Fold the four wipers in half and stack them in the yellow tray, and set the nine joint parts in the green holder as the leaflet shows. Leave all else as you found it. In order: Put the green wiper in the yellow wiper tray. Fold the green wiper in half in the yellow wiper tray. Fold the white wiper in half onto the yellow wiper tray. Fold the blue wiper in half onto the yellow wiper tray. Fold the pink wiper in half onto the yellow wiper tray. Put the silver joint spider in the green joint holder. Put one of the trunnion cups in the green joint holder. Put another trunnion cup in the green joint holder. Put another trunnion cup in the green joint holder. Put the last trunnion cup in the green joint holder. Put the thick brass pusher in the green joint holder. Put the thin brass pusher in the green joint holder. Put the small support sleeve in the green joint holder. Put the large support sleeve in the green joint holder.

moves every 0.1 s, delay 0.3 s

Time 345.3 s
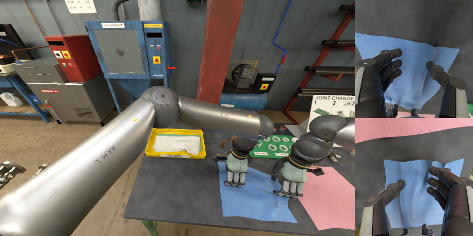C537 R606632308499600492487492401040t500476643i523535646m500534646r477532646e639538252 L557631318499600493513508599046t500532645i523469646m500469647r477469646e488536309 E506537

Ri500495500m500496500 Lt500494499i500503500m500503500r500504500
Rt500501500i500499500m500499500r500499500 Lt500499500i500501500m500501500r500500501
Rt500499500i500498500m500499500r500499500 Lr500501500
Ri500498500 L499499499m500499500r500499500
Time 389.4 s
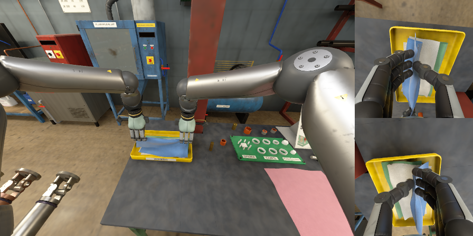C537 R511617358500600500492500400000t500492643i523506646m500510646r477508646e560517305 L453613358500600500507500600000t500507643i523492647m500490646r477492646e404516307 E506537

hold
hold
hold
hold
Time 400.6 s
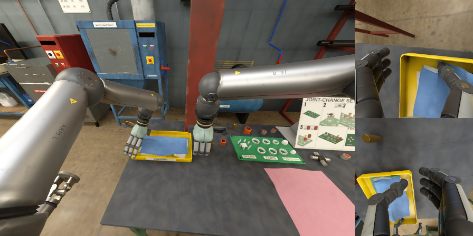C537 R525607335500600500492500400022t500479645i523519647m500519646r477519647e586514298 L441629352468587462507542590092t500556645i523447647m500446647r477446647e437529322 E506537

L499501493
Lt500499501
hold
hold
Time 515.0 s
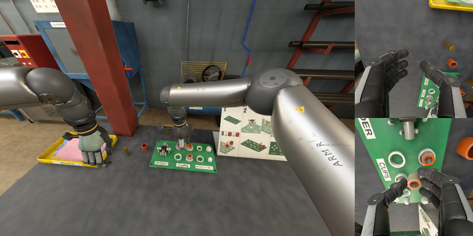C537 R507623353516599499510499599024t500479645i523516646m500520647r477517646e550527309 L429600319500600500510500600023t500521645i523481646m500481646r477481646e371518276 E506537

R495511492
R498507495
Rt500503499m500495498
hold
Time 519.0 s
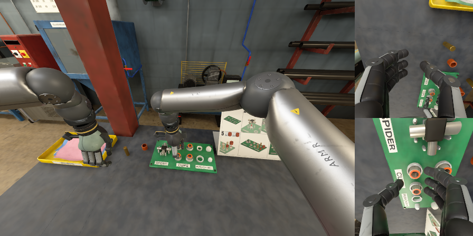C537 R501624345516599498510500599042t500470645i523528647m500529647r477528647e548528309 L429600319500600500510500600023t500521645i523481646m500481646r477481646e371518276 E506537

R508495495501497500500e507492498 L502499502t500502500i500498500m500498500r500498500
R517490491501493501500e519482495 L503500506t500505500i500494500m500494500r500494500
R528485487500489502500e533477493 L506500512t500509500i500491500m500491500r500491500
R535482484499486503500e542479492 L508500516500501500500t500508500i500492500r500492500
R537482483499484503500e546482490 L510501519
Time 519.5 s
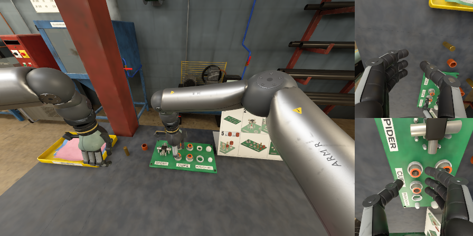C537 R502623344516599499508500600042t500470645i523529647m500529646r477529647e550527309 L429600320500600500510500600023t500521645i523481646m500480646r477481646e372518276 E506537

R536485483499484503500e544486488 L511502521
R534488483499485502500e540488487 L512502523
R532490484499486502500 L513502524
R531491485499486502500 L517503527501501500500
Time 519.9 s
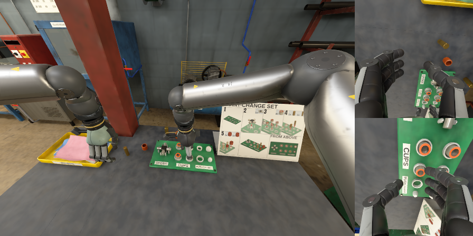C537 R515617338512599502489500599042t500470645i523529647m500529646r477529647e567518305 L432601327500600499510501599039t500529645i523472647m500472646r477472646e376515281 E506537

R531493486499487501500 L521503529
R531494486499487501500 L525503532
R530494485499487501500 L526504533
R529494485499487501500e528495482 L528505534e538498528
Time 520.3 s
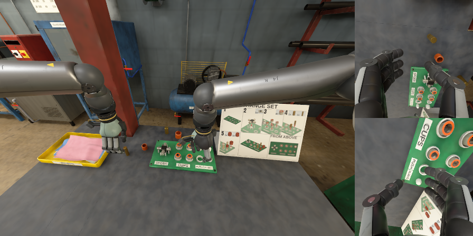C537 R530612331508600503464500593042t500470645i523529647m500529646r477529647e588513297 L439602340500600499511501599041t500530645i523471647m500472646r477471646e388512293 E506537

R528494486499487501500e526496481 L529505534
R528495486499487501500e527499480 L529506533
R529496486499487501500e527501479 L529507533
R529496487499488501500 L528506532
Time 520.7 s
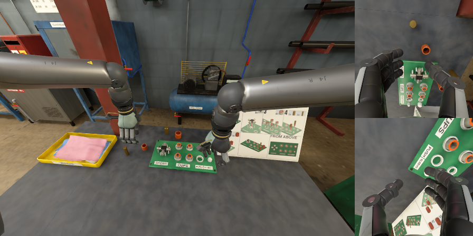C537 R543610325506600503446500584042t500470645i523529647m500529646r477529647e601511288 L450605355500600499511501599041t500530645i523471647m500472646r477471646e403512305 E506537

R530497486499487501500 L526507530
R531497486499486501500 L523508528
R532497485499485500500 L521508526
R532497485499484500500 L520509524
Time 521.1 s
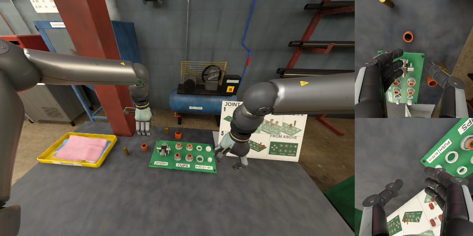C537 R555608319503600503431500572042t500470645i523529647m500529646r477529647e614512278 L462607370500600499511501599041t500530645i523471647m500472646r477471646e420515314 E506537

R533497486499483500500e522507473 L519511523
R533497486499483500500e521508472 L518513522
R533497486499484500500e520511473 L516513521
R531498486499485500500e517513476 L514513518e536528508
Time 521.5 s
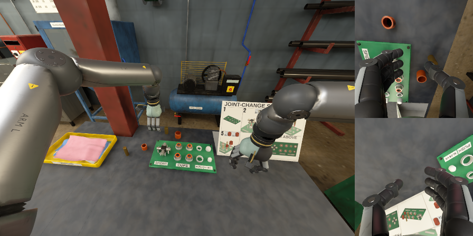C537 R569607313501600502416500554042t500470645i523529647m500529646r477529647e625516265 L471611382500600500511500599041t500530645i523471647m500472646r477471646e436522319 E506537

R528498487499486500500e514512478 L512512516
R521499491499489500500 L509510511
R515499493499492499500 L506506508
R507499496 L502503503
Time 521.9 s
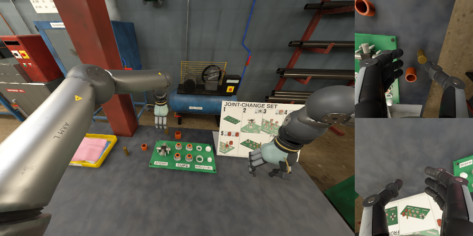C537 R582607308500600501406499535042t500470645i523529647m500529646r477529647e632520256 L478617390500600500511500599041t500530645i523471647m500472646r477471646e447530322 E506537

hold
hold
hold
hold
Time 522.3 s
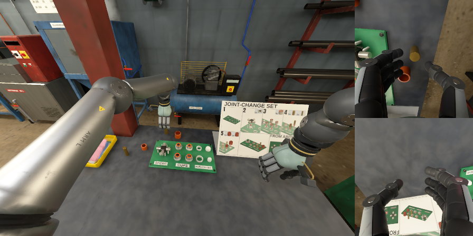C537 R589607305500600500403500523042t500470645i523529647m500529646r477529647e635524250 L481620395500600500511500599041t500530645i523471647m500472646r477471646e455536323 E506537

hold
R498499499 L498500498
L497500498
hold
R498499499 L498499498
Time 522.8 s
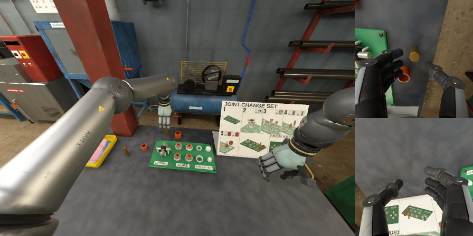C537 R589607305500600500403500523042t500470645i523529647m500529646r477529647e635523250 L481620395500600500511500599041t500530645i523471647m500472646r477471646e455536323 E506537

hold
hold
L499503499
L499507499
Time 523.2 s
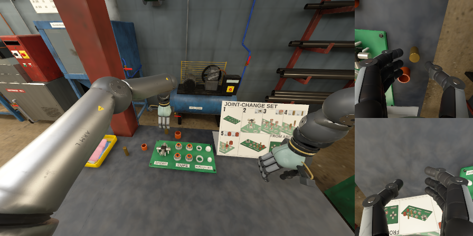C537 R588607305500600500403500523042t500470645i523529647m500529646r477529647e635523250 L481620395500600500511500599041t500530645i523471647m500472646r477471646e454535323 E506537

L499512499
L499514499
L499514499
L498512498
L498509498
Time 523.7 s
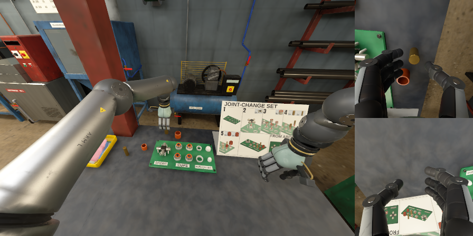C537 R588607305500600500403500523042t500470645i523529647m500529646r477529647e635523250 L481623395500600500511500599041t500530645i523471647m500472646r477471646e455538323 E506537

L499507498
hold
hold
hold
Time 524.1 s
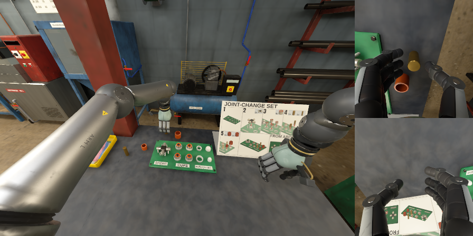C537 R588607305500600500403500523042t500470645i523529647m500529646r477529647e635523250 L481629395500600500511500599041t500530645i523471647m500472646r477471646e455541324 E506537

Lt500496500i500503500m500503500r500503500
Lt500493500i500507500m500506500r500507500
Lt500490500i500510500m500509500r500510500
Li500507500m500507501r500507500
Lt500495499i500502500m500501500r500502500
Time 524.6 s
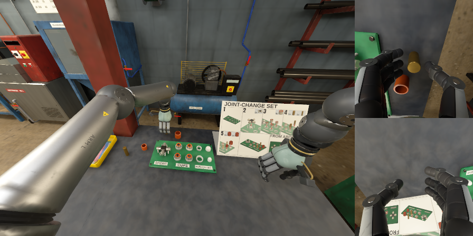C537 R588607305500600500403500523042t500470645i523529647m500529646r477529647e635523250 L481630395500600500511500599041t500530645i523472647m500472646r477471646e455541324 E506537

Lt500499500i500501500m500500501r500501500
Li500504500m500503500r500504500
Lt500498500i500501500m500501500r500501500
Lt500492498i500503499m500504499r500503499
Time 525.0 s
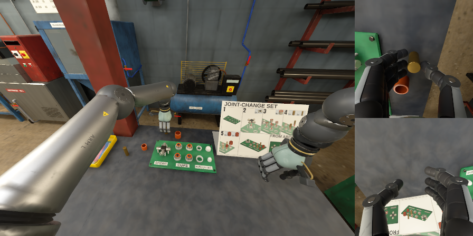C537 R588607305500600500403500523042t500470645i523529647m500529646r477529647e635523250 L481630395500600500511500599024t500521645i523480647m500479647r477480646e455541324 E506537

Lt500487495i500505498m500506498r500504498
Lt500486494i500506498m500507497r500506498
Lt500487495i500506498m500510497r500506498
Lt500490496m500512496r500504499
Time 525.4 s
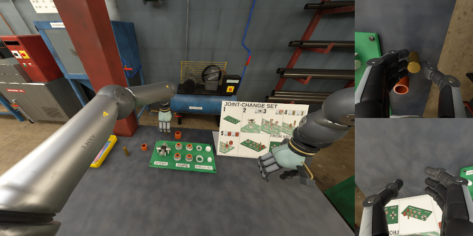C537 R588607305500600500403500523042t500470645i523529647m500529646r477529647e635523250 L481630395500600500511500599023t500520645i523482646m500480647r477482646e455541324 E506537

Lm500514496
Lt500492498m500515496
hold
hold
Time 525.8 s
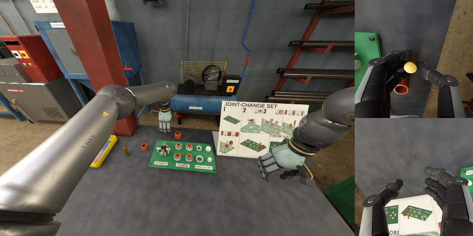C537 R588607305500600500403500523042t500470645i523529647m500529646r477529647e635523250 L481630395500600500511500599020t500515643i523488644m500477647r477488644e455541324 E506537

L498492498t500492498m500514496
L499484498t500493498i500500501m500511497r500500501
L501476496t500495498i500499501m500510497r500499501
L504473492t500496498i500498501m500509497r500498501
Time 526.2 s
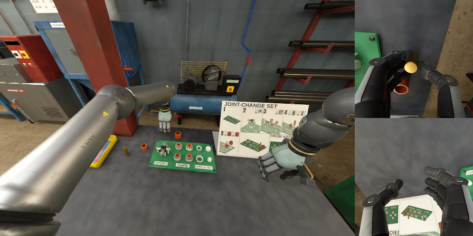C537 R588607305500600500403500523042t500470645i523529647m500529646r477529647e635523250 L481630395500600500511500599020t500515644i523489644m500478647r477489644e455541324 E506537

L510473486t500498499i500498501r500498501
L516477479i500497501m500508498r500497501
L520484475t500498500
L520490474m500509497
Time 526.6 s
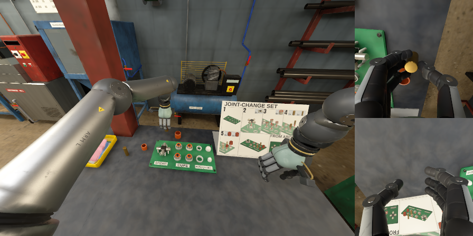C537 R588607305500600500403500523042t500470645i523529647m500529646r477529647e635523250 L482620393500600501511499599021t500516644i523488645m500478647r477488645e453533322 E506537

L521495474t500497499
L520498475i500501500
L521499474m500507498
L522499474
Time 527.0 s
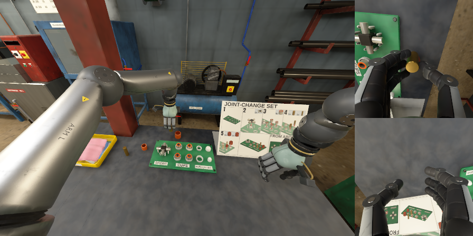C537 R588607305500600500403500523042t500470645i523529647m500529646r477529647e635523250 L491614383500600501511499599021t500518645i523486646m500480647r477485646e450527321 E506537

L522498474499500499500
L523499473
L522499474
L523499473
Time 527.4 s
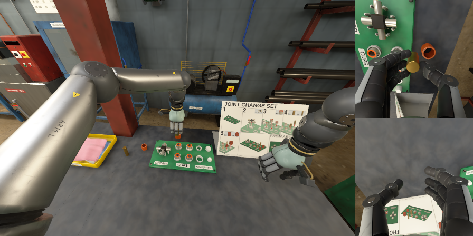C537 R588607305500600500403500523042t500470645i523529647m500529646r477529647e635523250 L501614372500600500511500599021t500518645i523486646m500480647r477485646e450525320 E506537

L522498473e512493496
L521499473e513490494
L521499474
L520500476
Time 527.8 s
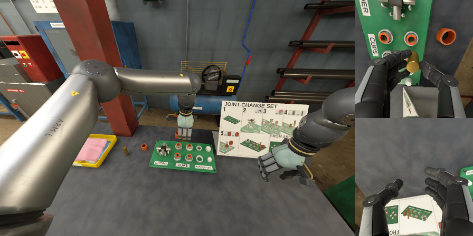C537 R588607305500600500403500523042t500470645i523529647m500529646r477529647e635523250 L510614363500600500511500599021t500518645i523487646m500480647r477485646e451525320 E506537

L518499477
L517501478
L515507481
L512513484
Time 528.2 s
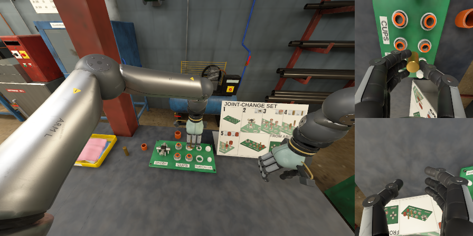C537 R588606305500600500403500523042t500470645i523529647m500529646r477529647e635523251 L519615352500600500511500599021t500518645i523487646m500480647r477485646e456522318 E506537

L509513488
L506510492
L502505495
hold
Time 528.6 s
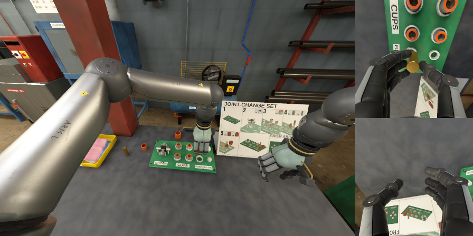C537 R588606305500600500403500523042t500470645i523529647m500529646r477529647e635523251 L526618344500600500511500599021t500518645i523487646m500480647r477485646e460524318 E506537

L499498499
hold
L499499499
hold
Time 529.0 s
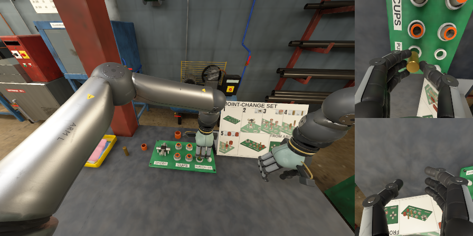C537 R588607305500600500403500523042t500470645i523529647m500529646r477529647e635523251 L528621342500600500511500599021t500518645i523487646m500480647r477485646e461526318 E506537

L499499500
hold
L498499500
hold
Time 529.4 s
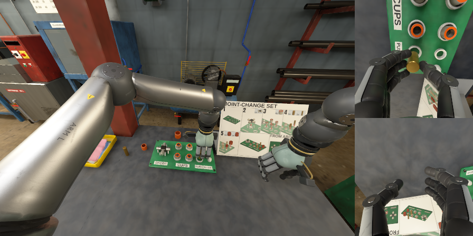C537 R588606305500600500403500523042t500470645i523529647m500529646r477529647e635523251 L528622342500600500511500599021t500518645i523487646m500480647r477485646e462526318 E506537

hold
hold
L499500499
L499501499
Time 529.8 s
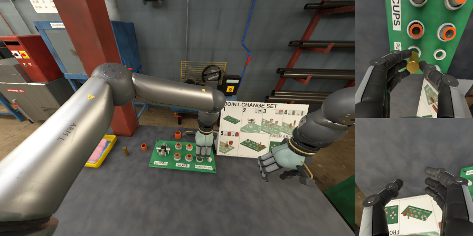C537 R588606305500600500403500523042t500470645i523529647m500529646r477529647e635523251 L528622342500600500511500599021t500518645i523487646m500480647r477485646e461526318 E506537

L499503500
L499505500
L499505499
L499505499
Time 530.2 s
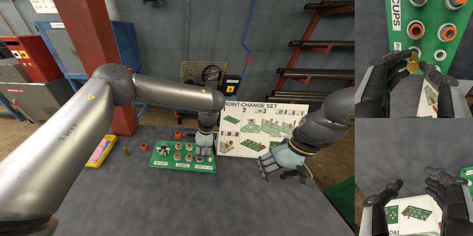C537 R588606305500600500403500523042t500470645i523529647m500529646r477529647e635523251 L528622342500600500511500599021t500518645i523487646m500480647r477485646e462527319 E506537

L499505499
L499504499
L499503499
L498502499
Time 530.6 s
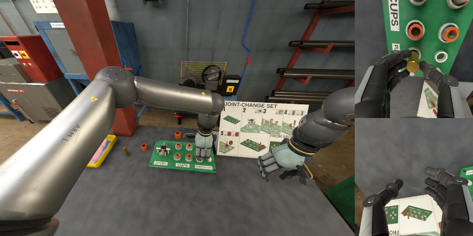C537 R588606305500600500403500523042t500470645i523529647m500529646r477529647e635523251 L528625343500600500511500599021t500518645i523487646m500480647r477485646e462528319 E506537

hold
hold
hold
L499499499t500498499m500504499
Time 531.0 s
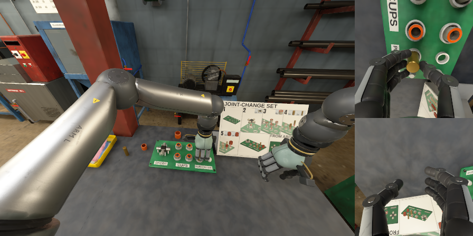C537 R588607305500600500403500523042t500470645i523529647m500529646r477529647e635523251 L528627343500600500511500599021t500518645i523487646m500480647r477485646e462530319 E506537

Lt500499500m500501500
Lt500501500i500499500m500499500
Lm500499500r500499500
Lt500501500i500498500m500499500r500498500
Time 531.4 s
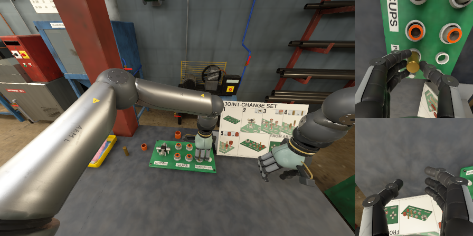C537 R588607305500600500403500523042t500470645i523529647m500529646r477529647e635523251 L528627343500600500511500599022t500519645i523487646m500480647r477485646e462530319 E506537

Lt500502500i500498500m500499500r500497500
Lt500506500i500494500m500495500r500494500
Lt500509500i500490501m500492500r500491501
Lt500507500i500490501m500494500r500492501
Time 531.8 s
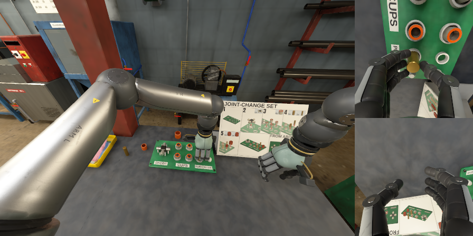C537 R588607305500600500403500523042t500470645i523529647m500529646r477529647e635523251 L528627343500600500511500599024t500520645i523485646m500478647r477484646e462530319 E506537

Lm500498500
Lm500501499r500497500
hold
Lt500500499
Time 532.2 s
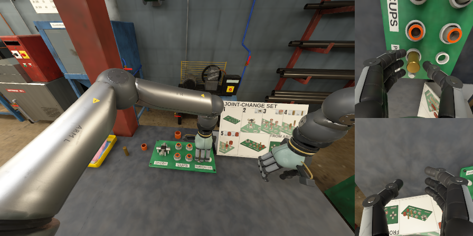C537 R588607305500600500403500523042t500470645i523529647m500529646r477529647e635523251 L528627343500600500511500599038t500528646i523475646m500472647r477475647e462530319 E506537

hold
L499498499
L499495499
L499490499
L499485499
L498482499
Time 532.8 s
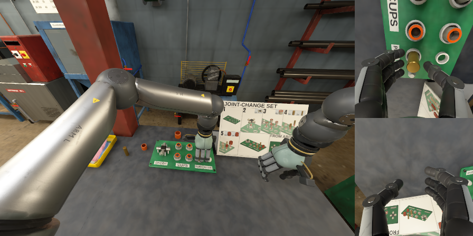C537 R588607305500600500403500523042t500470645i523529647m500529646r477529647e635523251 L528626343500600500511500599037t500528645i523474647m500473646r477474646e462529319 E506537

L497480499
L496484499
L498492499
hold
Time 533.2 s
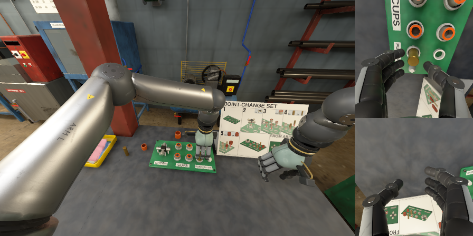C537 R588607305500600500403500523042t500470645i523529647m500529646r477529647e635523251 L528620343500600500511500599037t500528645i523474647m500473646r477474646e461526319 E506537

hold
hold
L489497500
L477494501
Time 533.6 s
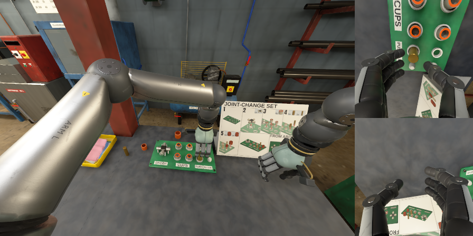C537 R588606305500600500403500523042t500470645i523529647m500529646r477529647e635523251 L528617343500600500511500599037t500528645i523474647m500473646r477474646e460524318 E506537

L465492502e470491502
L456491503e463490501
L453493504e460492500
L453497504
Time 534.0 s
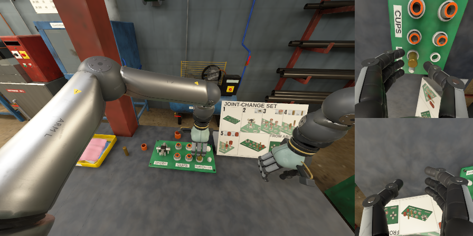C537 R588607305500600500403500523042t500470645i523529647m500529646r477529647e634523251 L521616343500600500511500599037t500528645i523474647m500473646r477474646e456523319 E506537

L452498504
L451498504
L451498503
L451499503
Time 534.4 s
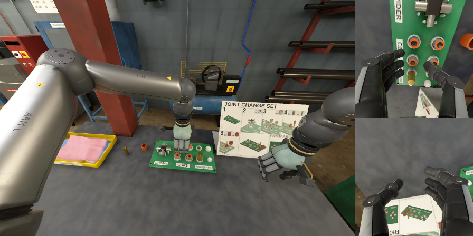C537 R588607305500600500403500523042t500470645i523529647m500529646r477529647e635523251 L502614345500600500511500599037t500528645i523474647m500473646r477474646e438519319 E506537

L451499504
L452499504501500501500e467498488
L453499503e469497486
L453499503
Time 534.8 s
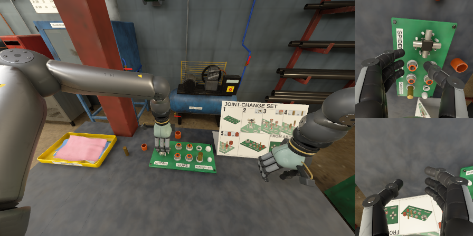C537 R588607305500600500403500523042t500470645i523529647m500529646r477529647e635523251 L478613347501600500511500599037t500528645i523474647m500473646r477474646e415519315 E506537

L452499503
L451499504
L453499504
L454500503
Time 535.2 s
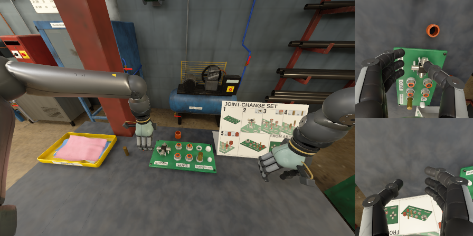C537 R588606305500600500403500523042t500470645i523529647m500529646r477529647e635523251 L460613349500600500511500599037t500528645i523474647m500473646r477474646e404519310 E506537

L458504502e481504487
L463507502
R500499499 L471507502500500501500
L479506501
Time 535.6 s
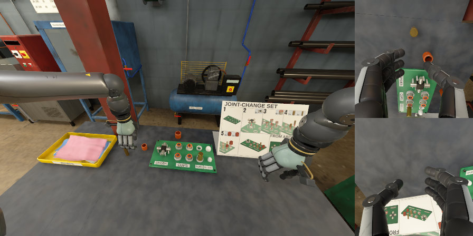C537 R589606305500600500403500523042t500470645i523529647m500529646r477529647e635523251 L439614351501600500511500599037t500528645i523474647m500473646r477474646e389522300 E506537

L489503500
hold
hold
hold
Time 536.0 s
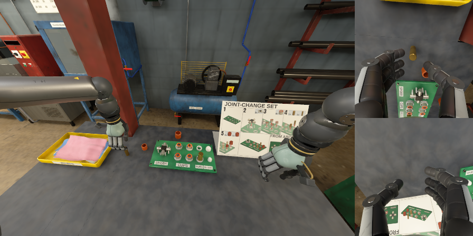C537 R589606305500600500403500523042t500470645i523529647m500529646r477529647e635523251 L429617352500600500511500599037t500528645i523474647m500473646r477474646e385524298 E506537

hold
hold
L501499499
hold
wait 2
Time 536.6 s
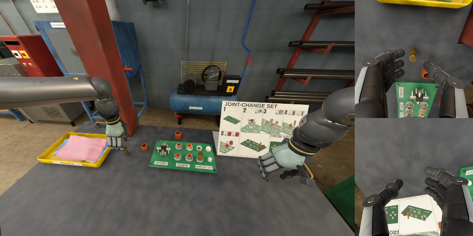C537 R589606305500600500403500523042t500470645i523529647m500529646r477529647e635523251 L429617352500600500511500599037t500528645i523474647m500473646r477474646e384524298 E506537

L500503498t500498500i500502500m500503500r500502500
L500507498t500497500m500501500
L500511498t500499500i500501500r500501500
L500514498t500499500i500501500m500501500r500501500
L500515498t500494498i500504499m500504499r500503499
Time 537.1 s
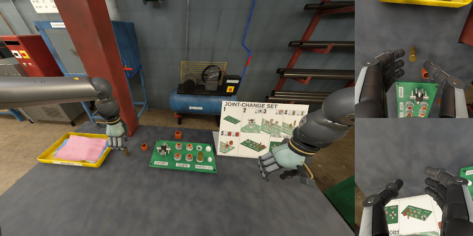C537 R589606305500600500403500523042t500470645i523529647m500529646r477529647e635523251 L429618352500600500511500599036t500527645i523475647m500474646r477475646e384524298 E506537

L500513498t500499500i500501500m500499500r500500501
L500510499t500496499i500502500m500501500r500502500
L499506499t500502501i500498501r500499501
L500503499m500500501
